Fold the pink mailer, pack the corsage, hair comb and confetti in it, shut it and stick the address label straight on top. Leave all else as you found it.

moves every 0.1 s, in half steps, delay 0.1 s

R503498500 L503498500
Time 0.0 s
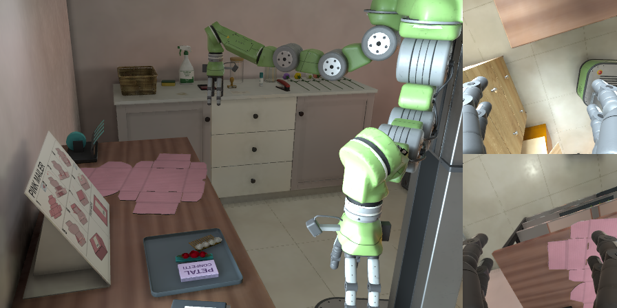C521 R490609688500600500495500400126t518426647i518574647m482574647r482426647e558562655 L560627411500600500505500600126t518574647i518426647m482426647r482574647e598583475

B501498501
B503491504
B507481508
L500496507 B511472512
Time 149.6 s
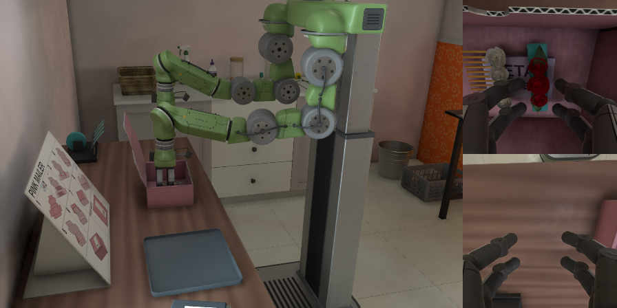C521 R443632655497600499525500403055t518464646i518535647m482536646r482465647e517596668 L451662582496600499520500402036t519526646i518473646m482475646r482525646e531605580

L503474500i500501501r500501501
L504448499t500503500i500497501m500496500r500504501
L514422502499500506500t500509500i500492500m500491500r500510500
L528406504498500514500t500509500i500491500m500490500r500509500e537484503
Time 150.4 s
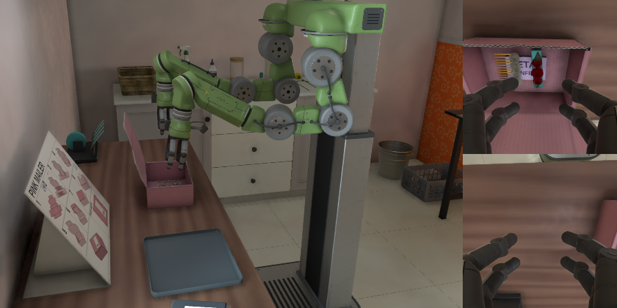C521 R443632655497600499525500403055t518464646i518535647m482536646r482465647e517596668 L464633583477597496520500402054t519535646i518465647m482465646r482535647e549601580

L570440494495500521500
L554456496496500515500
L530476498
hold
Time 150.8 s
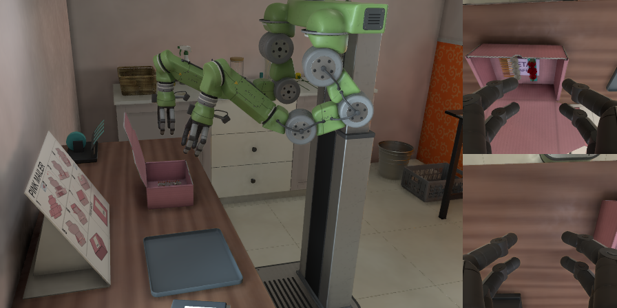C521 R443632655497600499525500403055t518464646i518535647m482536646r482465647e516596668 L474623582466594493520500402054t519535646i518465647m482465647r482535647e560604579

hold
L502500499500500500500
hold
hold
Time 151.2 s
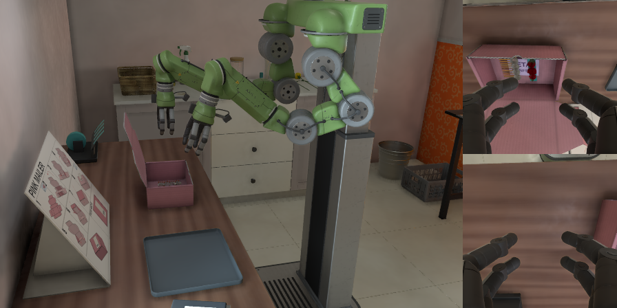C521 R443632655497600499525500403055t518464646i518535647m482536646r482465647e516596668 L474623581466594493520500402055t519535646i518465647m482465647r482535647e561604579

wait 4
L503500500
hold
hold
hold
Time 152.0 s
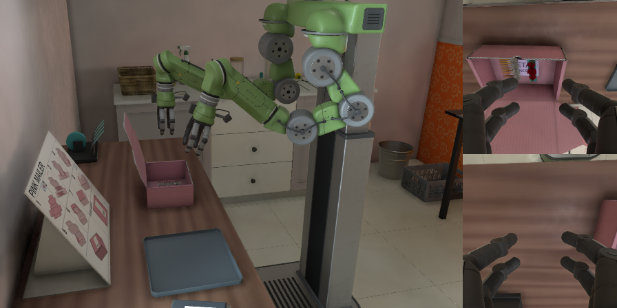C521 R443632655497600499525500403055t518464646i518535647m482536646r482465647e516596668 L475623581466594493520500402055t519535646i518465647m482465646r482535647e561604579

B499504498
B494516491
B489530484
B487537480
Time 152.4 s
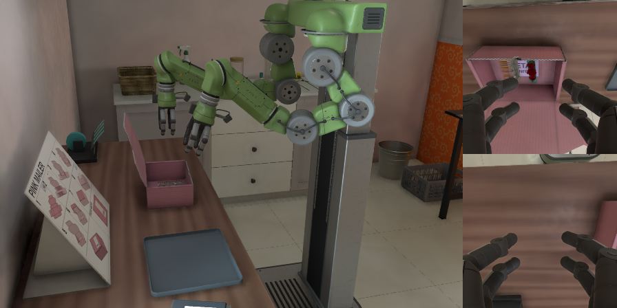C521 R445633655497600499524500403055t518464646i518535647m482536646r482465647e518596666 L475623581467594493518500402055t519535646i518465647m482465646r482535647e562604577

B489533483
B493519490
hold
hold
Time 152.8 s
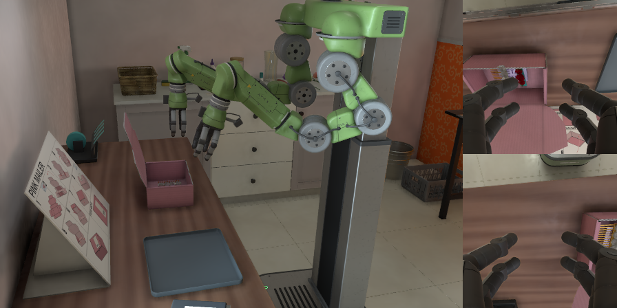C521 R455631646496600501520501402055t518464646i518535647m482536646r482465647e528596658 L483623571465594496514501401055t519535646i518465647m482465647r482535647e567604566

hold
hold
hold
hold
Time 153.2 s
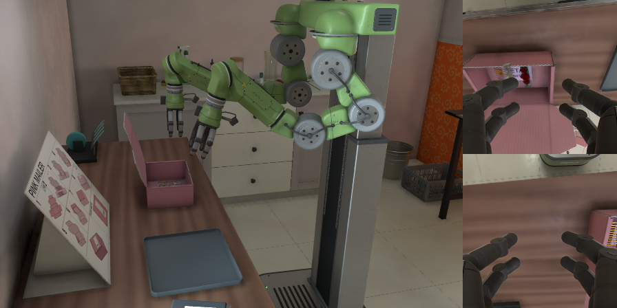C521 R453632650497600499520500402055t518464646i518535647m482536646r482465647e527596658 L480623575466594495514500401055t519535646i518465647m482465647r482535647e567604567

hold
hold
hold
hold
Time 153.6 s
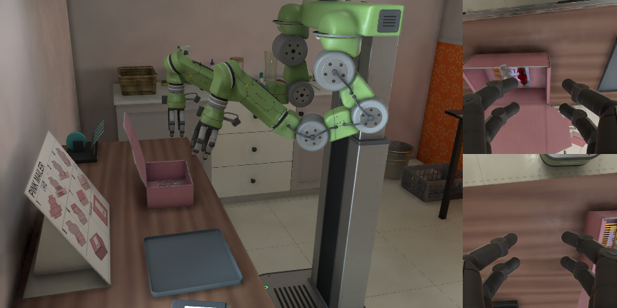C521 R454632649497600500520500402055t518464646i518535647m482536646r482465647e527596658 L481623574466594495514500401055t519535646i518465647m482465647r482535647e567604567

R503496500 L503496500
R504484499e500486500 L504484499e500486500
R503468498e500470500 L503468498e500470500
R502456499e497458500 L502456499e498458501
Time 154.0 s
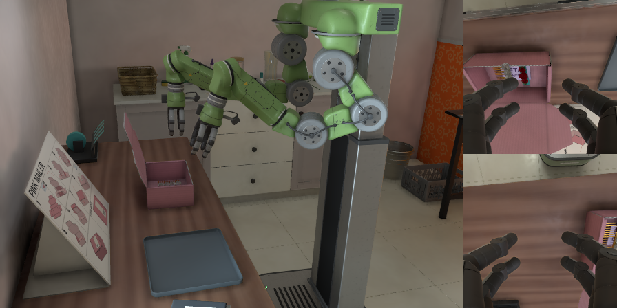C521 R453630649497600500520500402055t518464646i518535647m482536646r482465647e527595658 L481621574466594495514500401055t519535646i518465647m482465647r482535647e567603567

R503454500e497456500 L503456500e498456501
R503460500e500460500 L501460502e500460500
R503474500e500474500 L503474500e500474500
hold
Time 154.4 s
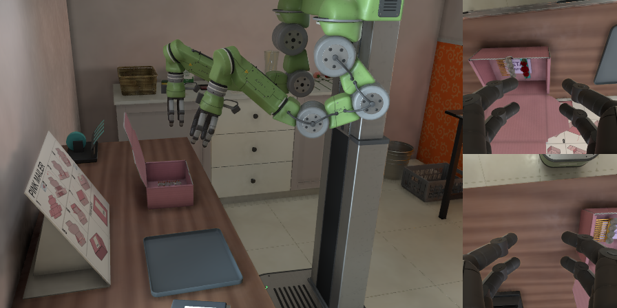C521 R454621649497600500520500402055t518464646i518535647m482536646r482465647e527586658 L481612574466594495514500401055t519535646i518465647m482465647r482535647e567594567

hold
hold
hold
hold
R509498489498496507500 L500506483500504500500
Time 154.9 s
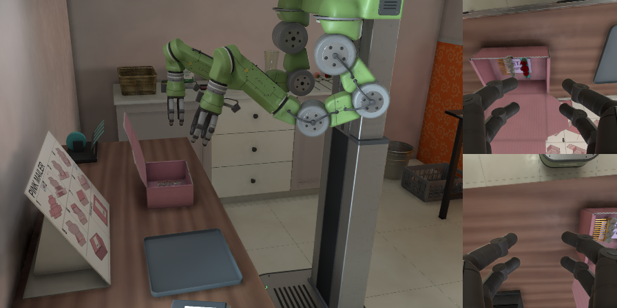C521 R454621649497600500520500402055t518464646i518535647m482536646r482465647e527585658 L481612574466594495514500401055t519535646i518465647m482465647r482535647e567593567

R517498473495494514500 L497518462501506502500
R527498458493490520500 L495528442504510502500
R534498448490488524500 L494532430504512502500
R536500444489486525500 L493530436501512502500
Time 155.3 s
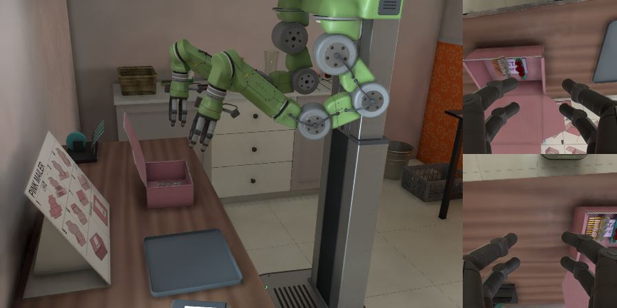C521 R456621644488599496524499403055t518464646i518535647m482536646r482465647e533590658 L480616567465594498510502400055t519535646i518465647m482465647r482535647e568596566

R534500445490486524500 L495522452501508502500
R528498457491488521500 L497512472
R521498467492490516500
R513498483496494508500e514510502 Le494508499
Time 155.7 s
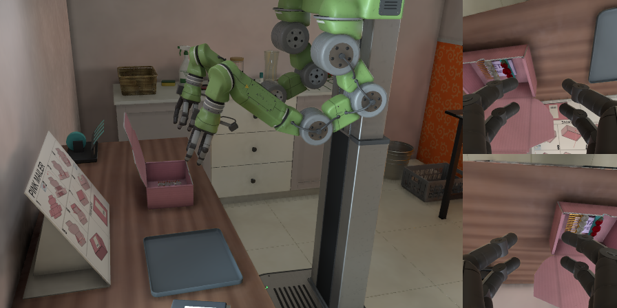C521 R463620632470594487534498406055t518464646i518535647m482536646r482465647e547600659 L478621557465594502504503400055t519535646i518465647m482465647r482535647e568599564

hold
hold
hold
R498508497500492500500t500503500i500497500m500497500r500503500 L484486505510486497500t500498500i500503500m500503500r500497500
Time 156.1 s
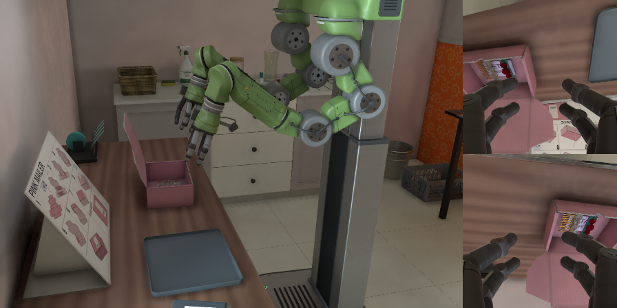C521 R464620631468594485536497407055t518464646i518535647m482536646r482465647e547600659 L478621557465594502504503400055t519535646i518465647m482465647r482535647e567600564

R491516494500482497500t500508500i500492500m500492500r500508500e497502500 L464470509522466493500t500492500i500508500m500508500r500492500e445476493
R484524492501472494500t500512500i500488500m500488500r500512500 L439456512533448491500t500488500i500512500m500512500r500488500e419468487
R479530491500466493500t500503499i500495499m500495499r500505499e458520493 L425448513542436489500t500496499i500506499m500506499r500494499e409458484
R477532489500464493500t500513497i500480495m500481495r500520495 L419442515546428489500t500486496i500521494m500520494r500479494e413446482
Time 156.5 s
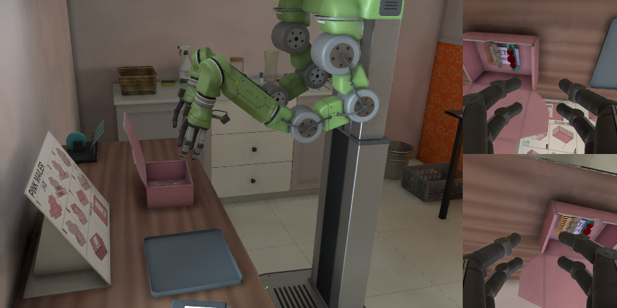C521 R461624629474595481549497413038t518473646i518528647m482528646r482473647e543601658 L469614559468594509531520407038t519527646i518473647m482473647r482527647e552593561

R477532489501462492500t500503500i500497500m500497500r500503500 L420442516548426487500t500497500i500503500m500503500r500497500e418448483
R480528490502462493500t500507499i500490498m500491498r500510498 L422438515546428489500t500492498i500511497m500511497r500489497e427448481
R483532490501462494500t500516495i500479492m500478492r500522492e458506493 L425442515546428489500t500484495i500521492m500522492r500479492
R482532489500462493500t500498501i500504501m500503501r500496501 L423442517548428487500t500502502i500496502m500496502r500505502
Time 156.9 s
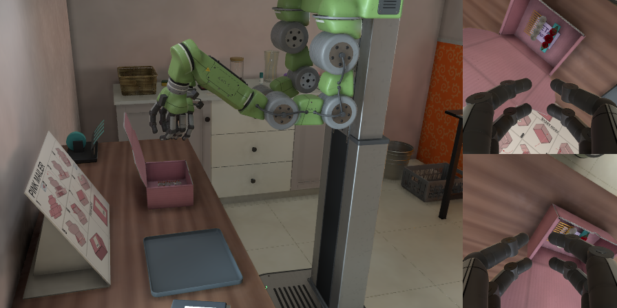C521 R456632627485596477571494430023t518480645i518518645m482519645r482482645e534602657 L451602562468592524575540447020t519519645i518483644m482483644r482517644e536581558

R480538490501464492500m500508503 L423450517547432483500i500490504
R481556491501470494500 L425466513546446474500
R488572494500476497500 L433486510545462467500t500505501
R495558496499486498500 L439496508544472463500e418438469
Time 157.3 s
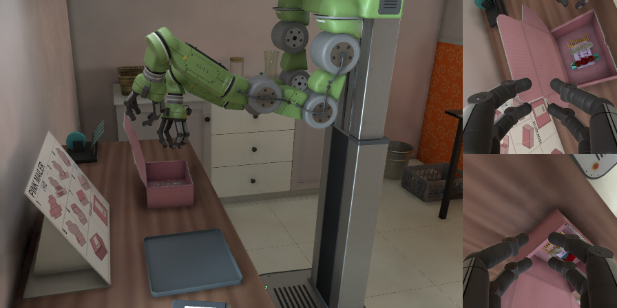C521 R453642624497597475586490449028t518477646i518522646m482521646r482479646e527605655 L435593566470587540594534497027t519522647i518479647m482479646r482521647e522567554

R500532500500496500500 L444498508542478462500e416448467
R503516500e500506500 L456498507534482468500e427464471
R504510499e500504500 L469500505525486477500e446474477
R506510501e499504498 L484500502515492489500e471488487
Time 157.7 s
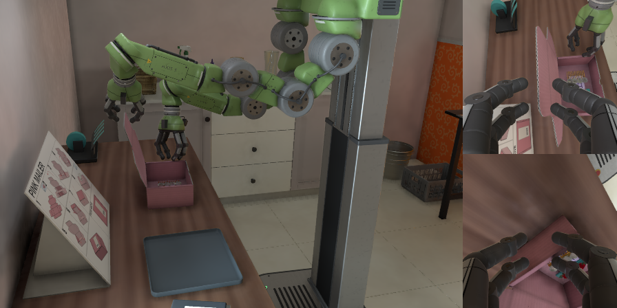C521 R452649624498597474588489453030t518477647i518523646m482523646r482477646e527607655 L424593568485579560598506517030t519523647i518477647m482478647r482523647e507558548

Rm500500501e499504498 L496502501e488498494
Le497504500
Rm500501502
L501500502500500500500
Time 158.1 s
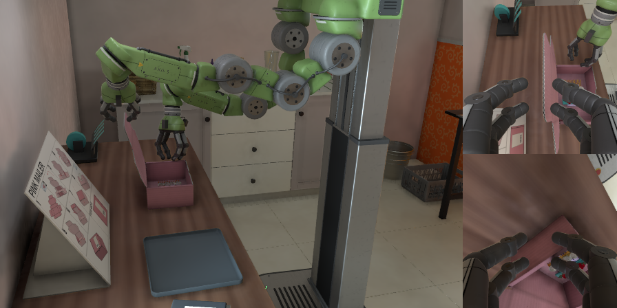C521 R452649624498596474588489453030t518477647i518523646m482522645r482477646e527607655 L423593568486577563598502520030t519523647i518477647m482478647r482523647e506557547

hold
R503508500m500502502 L502504503
Rm500502502e499500498 L508512507e502524503
Rm500502503e499498498 L508520511500500503500e506540505
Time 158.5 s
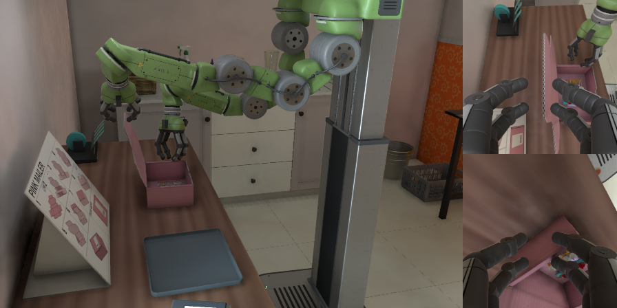C521 R452649624498596474588489453030t518477647i518523646m482523646r482477646e527607655 L423594568486577563598502520030t519523647i518477647m482478647r482523647e506559548

Re502498499 L509528516e509542509
Re502498499 L507530517e507532510
L508524514
L504516509
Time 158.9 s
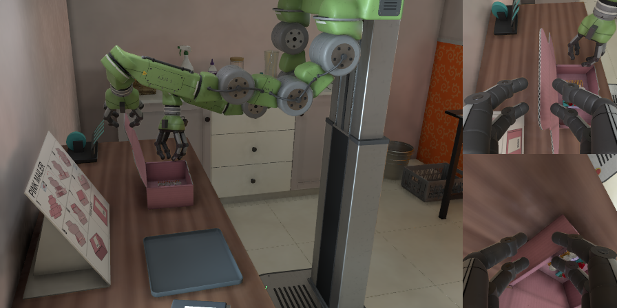C521 R452649624498596473588489453030t518477647i518523646m482523647r482477646e527606656 L425599571485577562598504520030t519523647i518477647m482478647r482523647e508567549

hold
hold
hold
Lt500497500i500503500m500503500r500497500
Lt500495500i500505500m500505500r500495500
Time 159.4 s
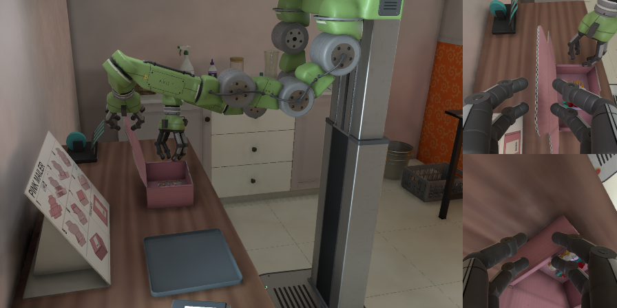C521 R452649624498596473588489453030t518477647i518523646m482523647r482477646e527606656 L425601572485577563598504520029t519522647i518477647m482478647r482522647e509567550

Lt500495500i500505500m500505500r500495500
Lt500495500i500505500m500505500r500495500
Lt500495500i500505500m500505500r500495500
Lt500495500i500505500m500505500r500495500
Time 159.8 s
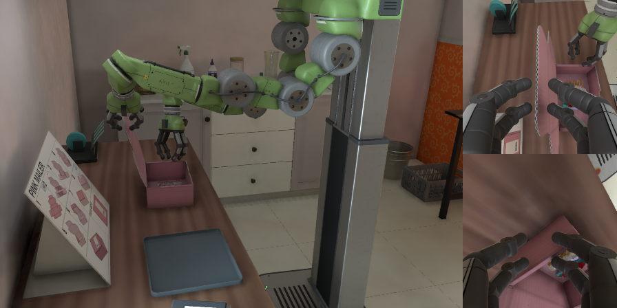C521 R452649624498596473588489453030t518477647i518523646m482523647r482477646e527606656 L425601572485577563598503520017t519516647i518483647m482484647r482517647e509567550

Rm500502501 Lt500495500i500506500m500505500r500494500
Lt500495500i500506500m500505500r500494500
Rm500503501 Lt500495500i500506500m500505500r500494500
Lt500495500i500506500m500505500r500494500
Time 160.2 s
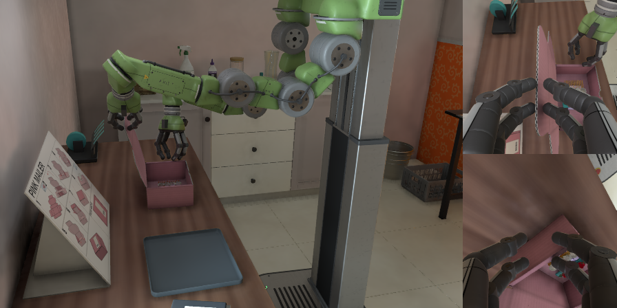C521 R452649624498596473588489453030t518477647i518523646m482523646r482477646e527606656 L425601572485577563598503520004t519510647i518490647m482489647r482510647e509567550

Lt500495500i500506500m500505500r500494500
Lt500498500i500503499r500498499
Rm500502502 L504500502t500497498i500505497m500506497r500494497
L510500503497500512500t500495496i500510494m500511494r500489494
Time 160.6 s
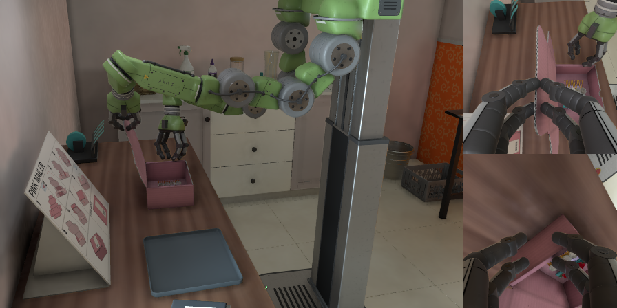C521 R452649624498596473587489453030t518477647i518523646m482523646r482477646e527606656 L425601572485577563598503520000t519507647i518493647m482491647r482508647e509567550

Re499514498 L518502504494500526500t500497498i500505497m500506497r500493497e518524504
L526502506492500540500t500498500m500504498r500495498
L535506507491498551500t500499500i500504499
Rm500502502 L538508507488500558500r500495498
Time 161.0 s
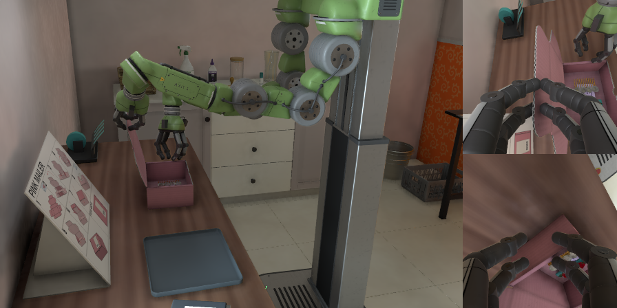C521 R452649624498596473588489453030t518477647i518523646m482523646r482477646e527607656 L429601573464573558593530519000t519507646i518494646m482490647r482507646e523580553

L535514507488500558500
L532520506490500557500m500508497
L530524508490502557500
L529528506488502555500
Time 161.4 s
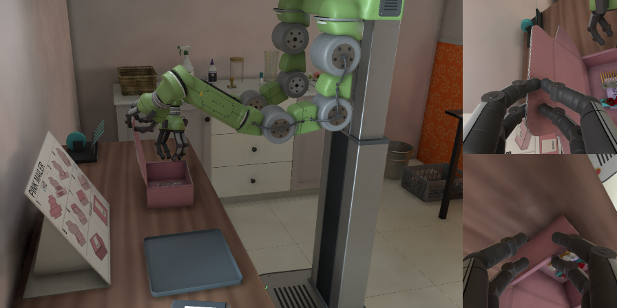C521 R452649624498596473588489453030t518477647i518523646m482522646r482477646e526607655 L435602574436556553572568515000t519507646i518494646m482484649r482506645e543600557

L528534507488500555500
Rm500504502 L525538507490500557500
L523542508490502557500
L520546507488500558500
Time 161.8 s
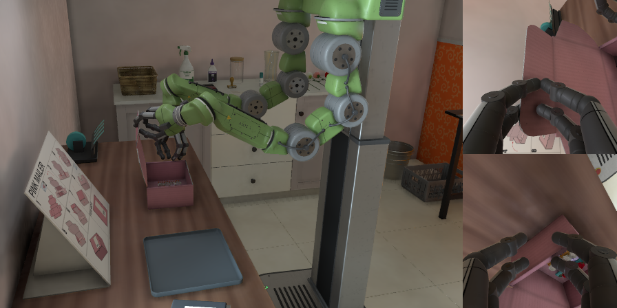C521 R452649624498596473588489453030t518477647i518523646m482522646r482477646e526607655 L439606575420534549543590509000t519507646i518494646m482480649r482503644e557610560

L518546504488500558500
L515548504490500557500
L510548503490500557500
L506550501490500557500
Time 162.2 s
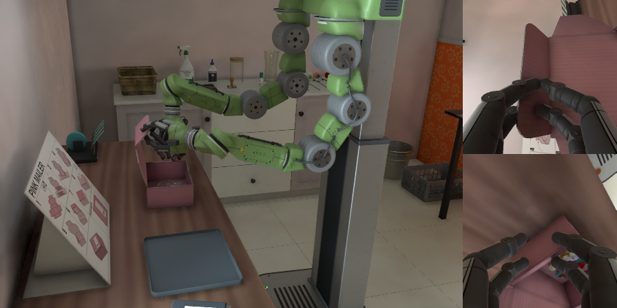C521 R452649624498596473587489453030t518477647i518523646m482522647r482477646e526607655 L443613576412498548497600499000t519507646i518494646m482482649r482502644e572623564

L503550500490500557500
Rm500505502 L497548500490500557500
L494544499490498554500
L495536496491498546500
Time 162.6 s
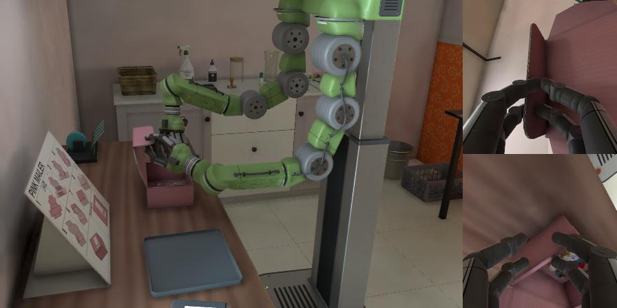C521 R452649624498596473587489453030t518477647i518523646m482523647r482477646e526607655 L443621576420467550458590491000t519507646i518495646m482485648r482502644e567628562

L495526496493498535500
L498516497497500520500
hold
Rm500503502 L502504499t500502500i500498500m500507497r500505501
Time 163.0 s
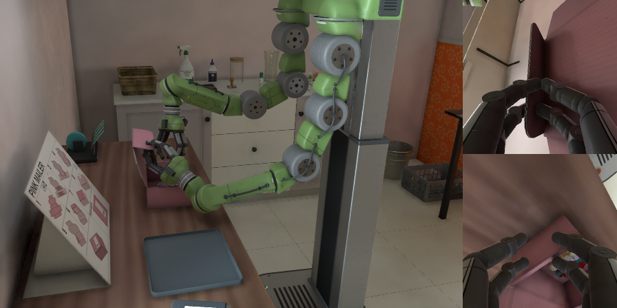C521 R452649624498596473587489453030t518477647i518523646m482524647r482477646e526607655 L442624576426456551443582488000t519507646i518495646m482485649r482502644e560627561

L502500499502498496500t500510500i500489500m500498498r500514502
L504498499502498493500t500514500i500483501m500493498r500519502
L504496499503500488500t500513500i500482501m500493498r500517501
L506490501505502476500i500485500m500496497
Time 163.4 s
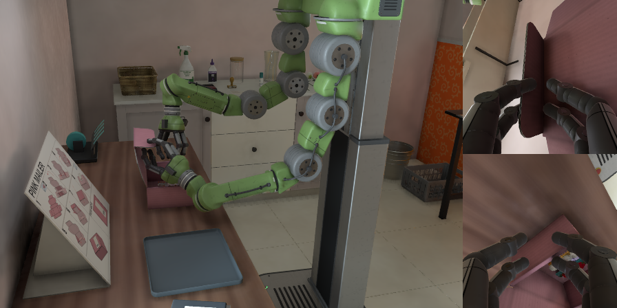C521 R452649624498596473587489453030t518477647i518523646m482523647r482477646e526607655 L442623576424458550446583489017t519518646i518485646m482477648r482516646e561627561

L506478501507502462500i500489500
L507468502509500449500m500504497
L506460501512500439500m500506498
L502454499514500435500i500496501m500508498
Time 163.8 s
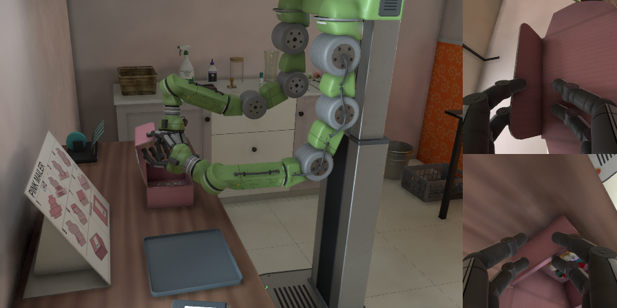C521 R452649624498596473587489453030t518477647i518523646m482523647r482477646e526607655 L443618576414484549479598495032t519523646i518475646m482471646r482523646e572626564

L495456496514498435500m500508498
Re502506499 L494472495510498453500i500497501m500509498e488458497
L496490495505498479500m500508499
Li500497502m500508499
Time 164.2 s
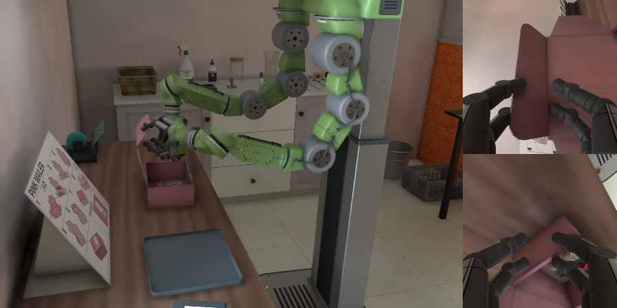C521 R452649624498596473587489453030t518477647i518523646m482524647r482477646e526607655 L442612576413509548511599502031t519523646i518476646m482475646r482523646e571619563

L503502500i500497502
Rm500503502 Lm500509499
L503496500500500497500
L516482495502500489500
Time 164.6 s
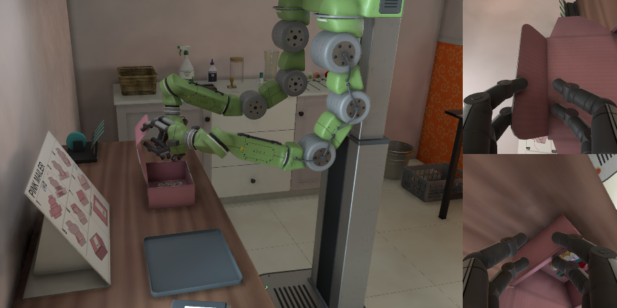C521 R452649624498596473587489453030t518477647i518523646m482523647r482477646e526607655 L442612576413510548512599502029t519523646i518478646m482476647r482523646e571619563

L532468489501502482500m500508498
L541466468487518489500
Rm500502501 L542476449471534504500
L536490437460546517500i500499500m500499500
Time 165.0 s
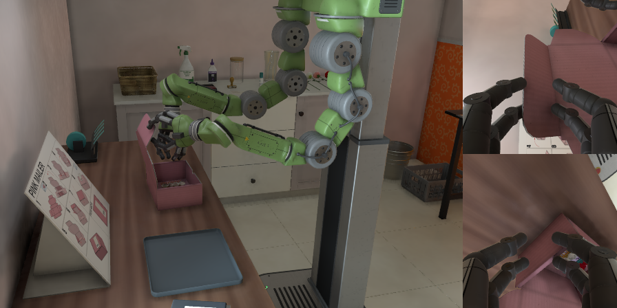C521 R452648624498596473587489453030t518477647i518523646m482524647r482477646e526607655 L450607570420520556518598491033t519523646i518474648m482483645r482523646e569617562

R504508505m500501501 L527500436456550527500i500502499m500495501
R501492512 L524504435455552530500i500503499m500494501
R500472520503498500500m500500501 L524506438455552530500t500501500i500502499m500494501
R487446527497494502500m500499500 L519504441454552531500
